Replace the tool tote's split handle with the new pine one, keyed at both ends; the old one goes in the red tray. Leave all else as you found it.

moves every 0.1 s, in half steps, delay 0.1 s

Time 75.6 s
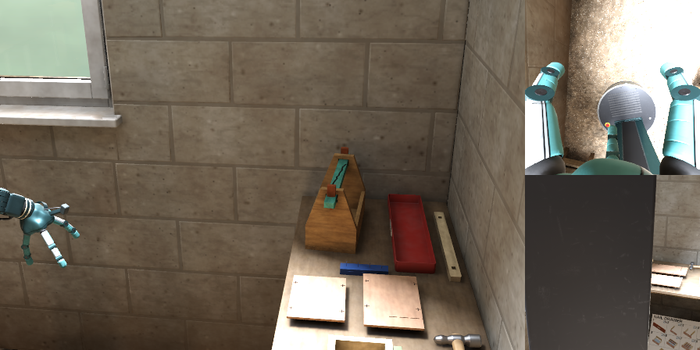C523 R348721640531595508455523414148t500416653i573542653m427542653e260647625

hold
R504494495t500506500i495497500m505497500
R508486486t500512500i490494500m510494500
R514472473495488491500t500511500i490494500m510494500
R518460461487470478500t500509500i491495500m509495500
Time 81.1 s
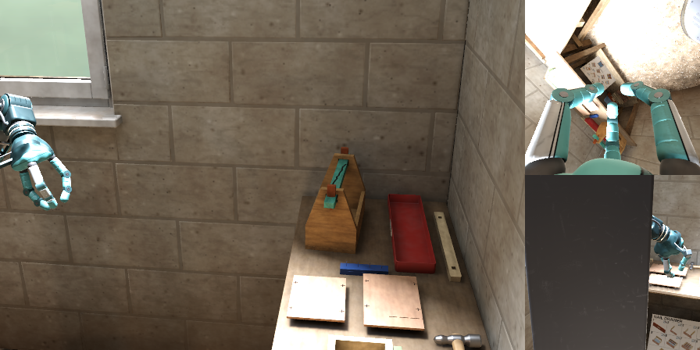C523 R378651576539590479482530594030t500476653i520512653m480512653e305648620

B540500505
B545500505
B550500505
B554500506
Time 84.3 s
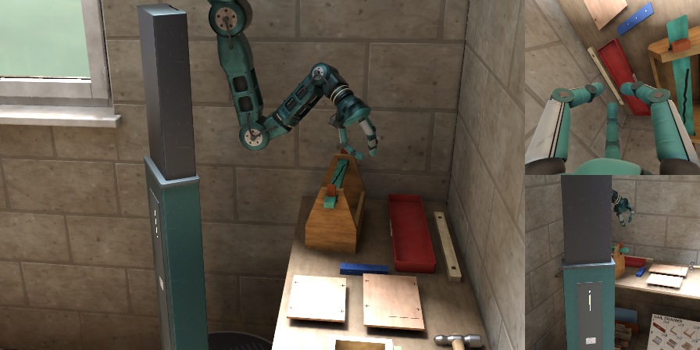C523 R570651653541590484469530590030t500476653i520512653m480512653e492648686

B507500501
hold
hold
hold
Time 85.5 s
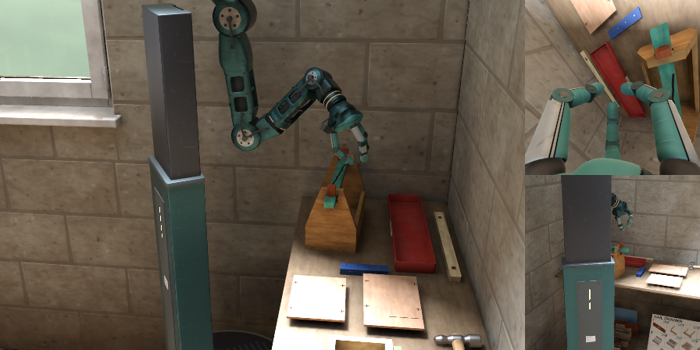C523 R564655653538591485470528591030t500476653i520512653m480512653e486650689

R425544496512508512500
R442536498512506512500
R463522497508504509500
R477512497507502508500
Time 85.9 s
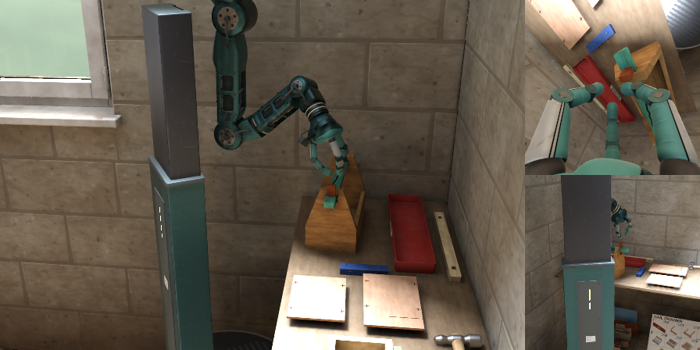C523 R548664653530595491473518595030t500476653i520512653m480512653e474650693

R490506499
R496504500
R497502499
hold
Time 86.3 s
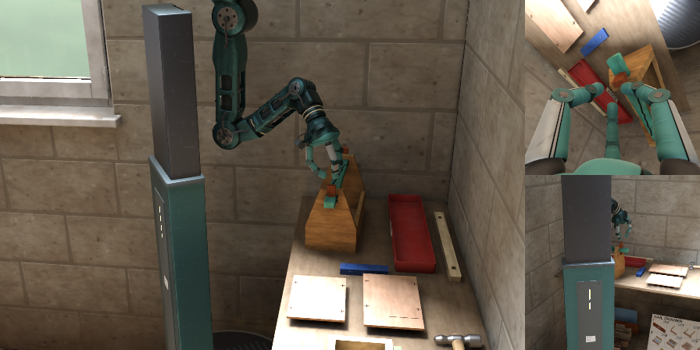C523 R545666653527596493473514595030t500476653i520512653m480512653e473650693

hold
hold
R503510501
R501522502501500502500
R501536502
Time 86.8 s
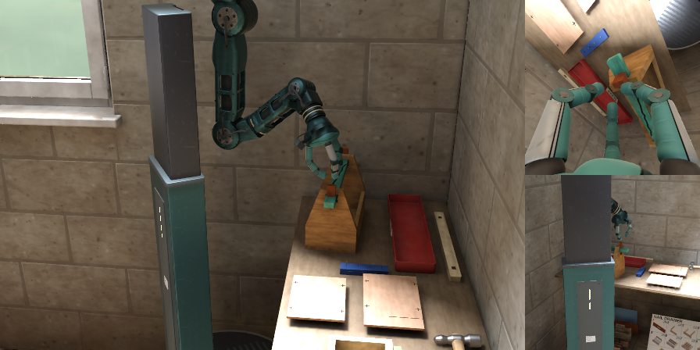C523 R545667653527596493473514595030t500476653i520512653m480512653e472650693

R501542502
R501542502
R498534501
R498524501
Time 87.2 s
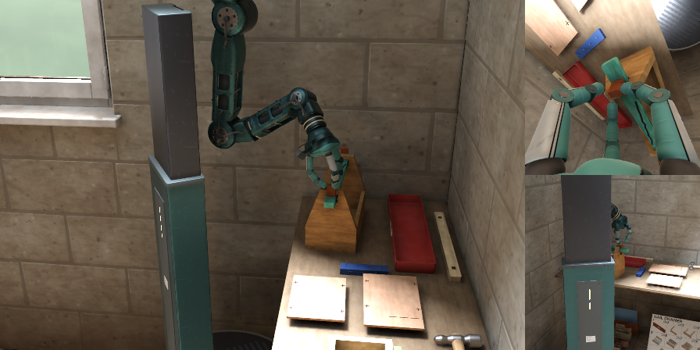C523 R545674653526596494473513595030t500476653i520512653m480512653e469649695

R500514500
R502506499
hold
hold
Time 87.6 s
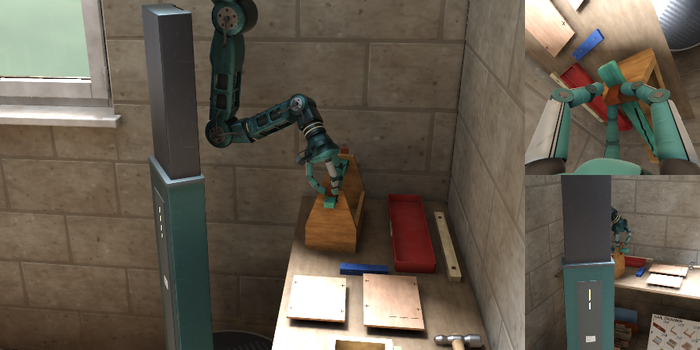C523 R545678653526596494473514595030t500476653i520512653m480512653e467649695

Rt500503500i497498500m503498500
Rt500505500i495497500m505497500
Rt500505500
Rt500505500i495497500m505497500
Rt500505500i500500499m505497500
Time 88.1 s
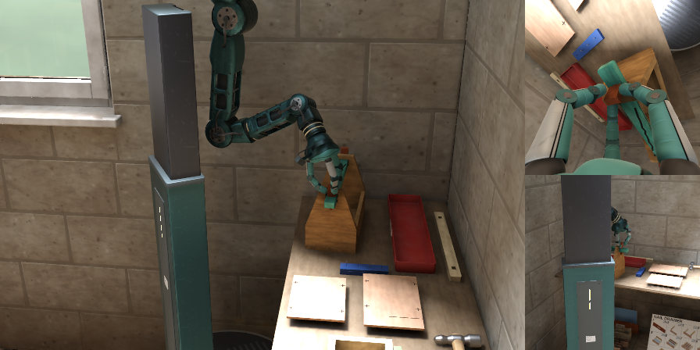C523 R545678653527596494473514595023t500481653i517510653m483510653e467649695

Rt500505500i500500499m506497499
Rt500505500m507496499
R499504498t500505500m502499499
Rt500503498i495497498m506496497
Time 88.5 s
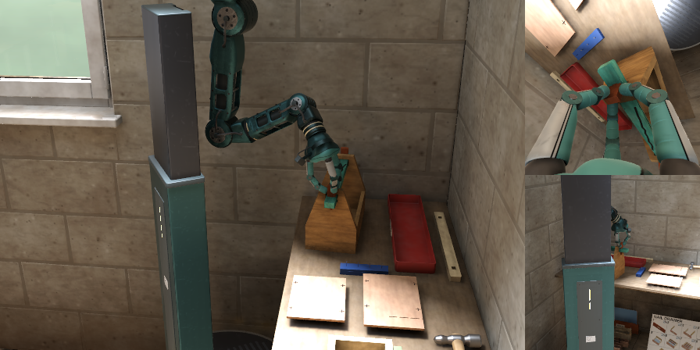C523 R545678653527596494473514595018t500486653i518510653m485509654e467649695

Rt500510494i485491492m516491491
Rt500517490i477487486m525486484
Rt500519489i475486484m527484481
hold
Ri477487485m526485482
hold
Rm526485483
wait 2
R498502489
R496502479
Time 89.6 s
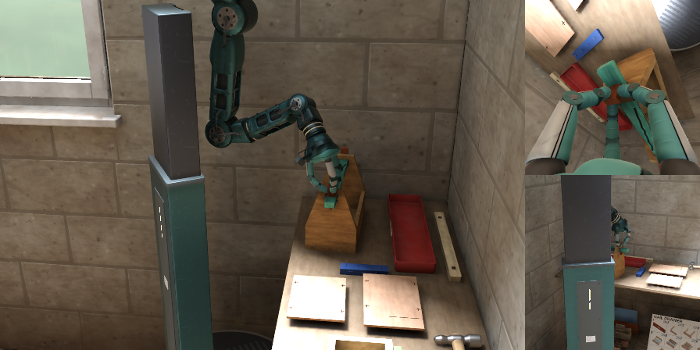C523 R545678653527596494473513595013t500489652i515508651m486508652e467649695

R493502469
R491502461
R491502459
R491502461
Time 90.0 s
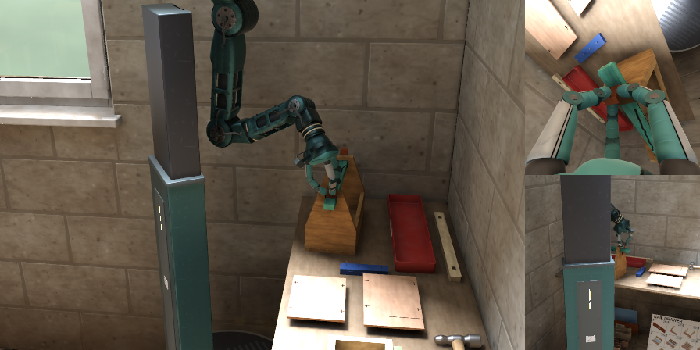C523 R544678649527596494473513595013t500489652i514508651m486508652e468649696

R494502471
R497502483
Ri478488486
R499502498
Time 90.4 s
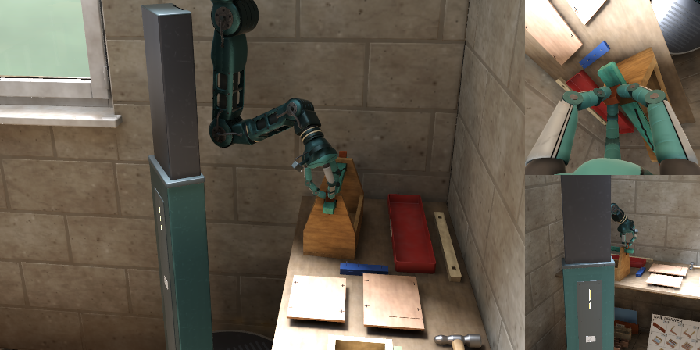C523 R543678644527596494473513596013t500489652i514508651m486508652e470649696

hold
hold
R497502499498500492500
R494500501495500484500
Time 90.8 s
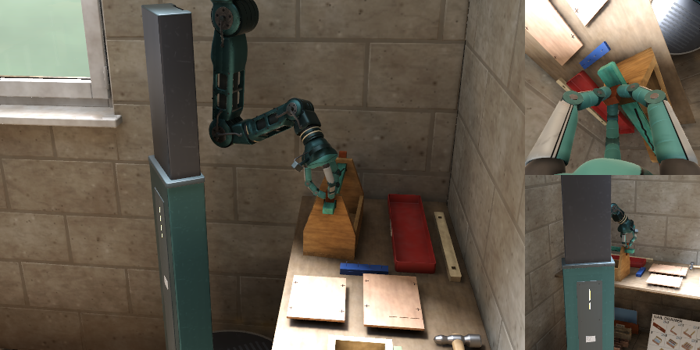C523 R542678644527596494473513596013t500489652i514508651m486508652e470649696

R494490501496500486500
R497480499t500516491i481490489m522486485
R501472497t500514492i484492491m520487487
R502468499t500516491i481490489m522486485
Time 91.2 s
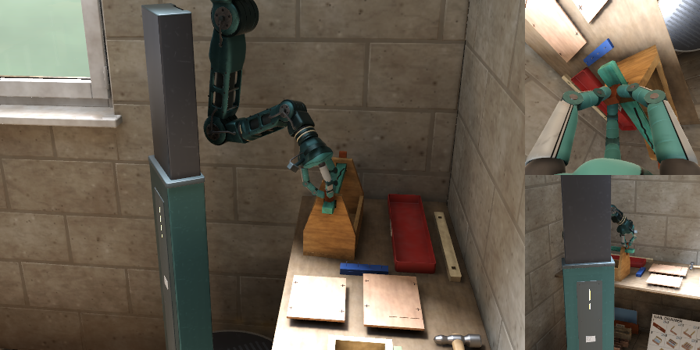C523 R542677644534594492475517595013t500488652i514508651m486508652e466649699

R500462500t499518489i479489487m524485483
R500462500499500498500t499519489i478488486m525484482
R497468499i478488486m525484482
R498478501i478489486m525484482
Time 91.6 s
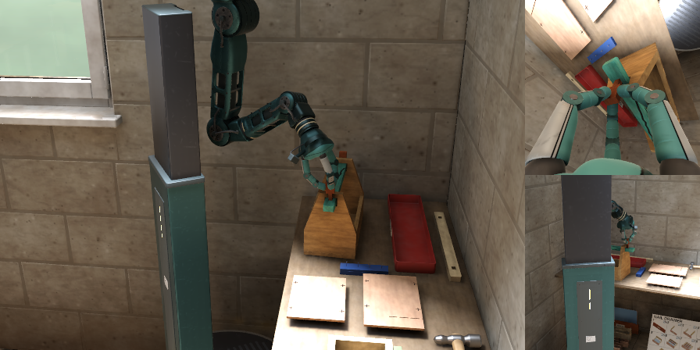C523 R542670644535593492475518595013t500488652i514508651m486508652e468649698

R500488500i478489487m525484482
R502498499t499516491i481490489m522485485
Rt499513493i485493493m518488489
Rt499513493i485493493m518487489
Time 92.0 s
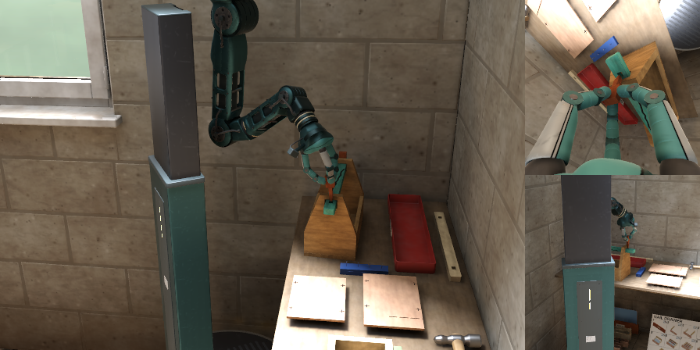C523 R542667644535593492475518595013t500488652i514508651m486508652e470649697

R498500501t499513493i485493492m518487488
Ri485493491m518487488
R500498500i485493491m518487488
R503488501t499513493i485493492m518487489
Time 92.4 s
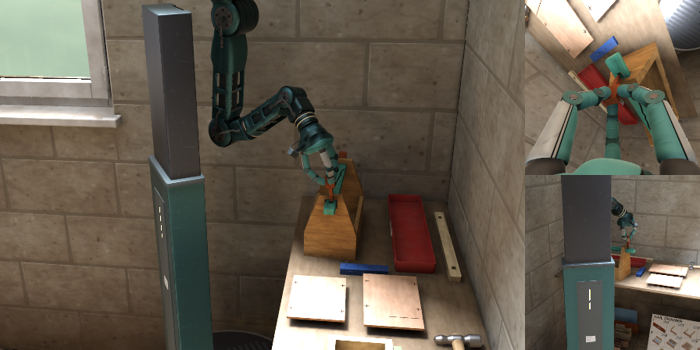C523 R542667644535593492475518595013t500488652i514508652m486508653e470649697

R509480499t499513493i485493492m518487488
R536482490496500500500t499513493i485493492m518487488
R569488482489500502500t499513493i485493492m518487488
R593494476487500501500t499513493i485493492m518487488
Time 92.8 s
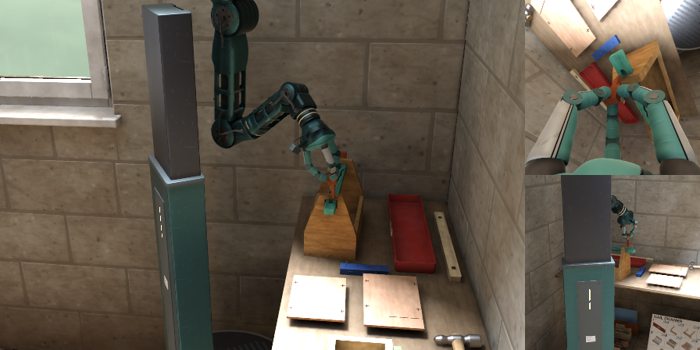C523 R545664643535593491475519595013t500488652i514508652m486508653e473650694

R606494473486500499500t499513493i485493492m518487488
R607494472487498498500t499513493i485493492m518487488
R607492475489496497500t499515491i483492490m520485486
R606492473493496497500t499517490i480490488m523484484
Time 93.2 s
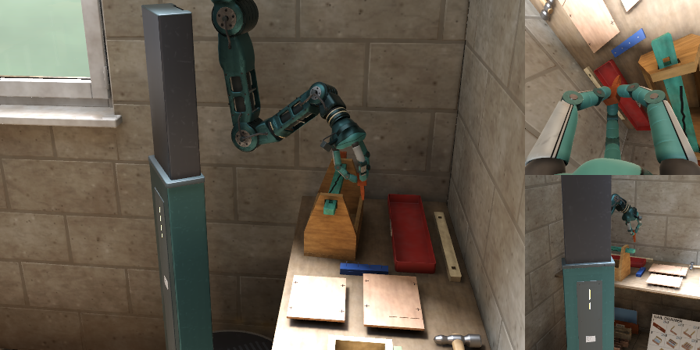C523 R565663637534592482474528593013t500488652i514508652m486508653e489649686

R606492473496496498500t499519489i478489487m525483482
R607492472499494498500t499519489i478489487m525483482
R607492472502494499500t499519489i478489487m525483482
R607492472503494501500t499519489i478489487m525483482
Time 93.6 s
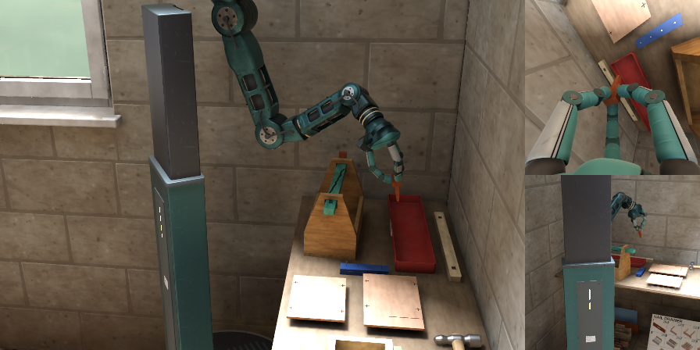C523 R588662632536591480471531591012t500489651i514508651m487508652e507644680

R606492473507494503500t499519489i478489487m525483482
R604490472510494505500t499519489i478489487m524482482
R602490471512494509500t499519489i478489487m524482482
R589494474512496509500t499519489i478489487m524482482
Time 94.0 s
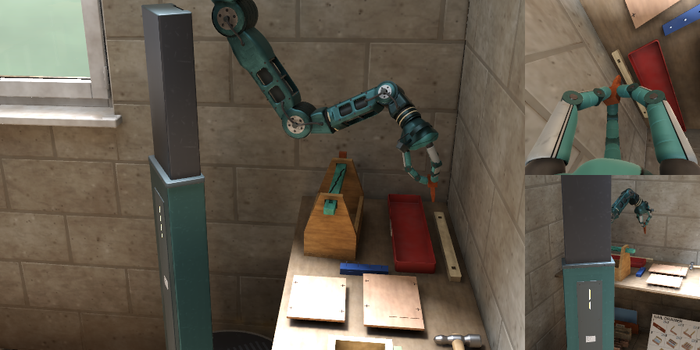C523 R607660627534593485467527591012t500489651i514508652m487508652e527633673

R572496480510496508500t499519489i479489487m524482482
R546498486509498506500t499519489i479489487m524482482
R526498493t499519489i479489487m525482482
R511498495503500501500t499516490i482491489m522484484
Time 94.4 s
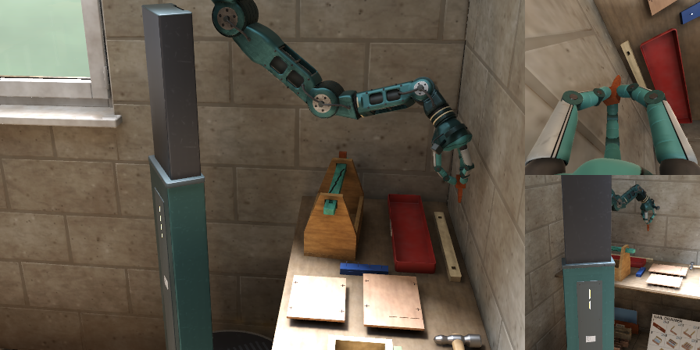C523 R625659622527596494463516591012t500489651i514508652m487508652e542617666

R506498499t499513493i486494493m518486488
R502500499501500502500t499513493i486494493m518486488
Rt499513493i486494493m518486488
R500500500500500500500t499514493i486494493m518485488
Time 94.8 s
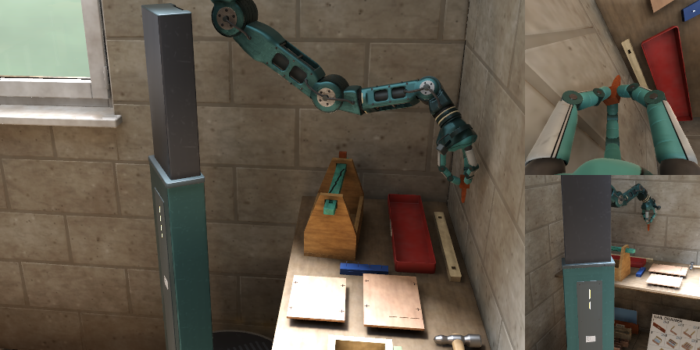C523 R627659622527596496462514592013t500488652i514508652m486508652e544613665

Rt499514493i486494493m518485488
Rt499514493i486494493m518485488
Rt499514492i486494492m518485487
Rt499514492i486494492m518485487
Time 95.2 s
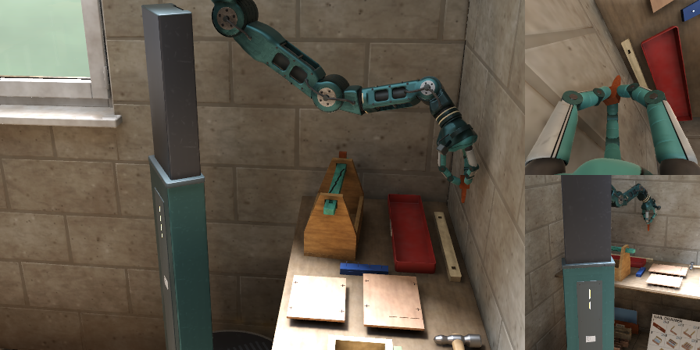C523 R627659622526596496462514592013t500488652i514508652m487508652e544613665

R500502500t499514492i486494492m518485487
R500510500t499514493i486494493m518485488e500510500
R500522500t499514492i486494493m518485487e500524500
R500534500t499514492i486494493m518485487e500536500
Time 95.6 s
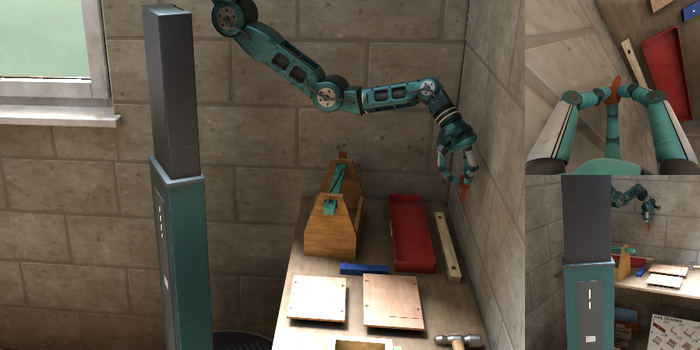C523 R627659622527596496462514592013t500488652i514508652m486508652e544614665

R500542500t499514492i486494493m518485487e500542500
R500552500t499514492i486494493m518485487e500544500
R500552500t499514492i486494493m518485487e500544500
R500548500t499514492i487494493m518485487e500544500
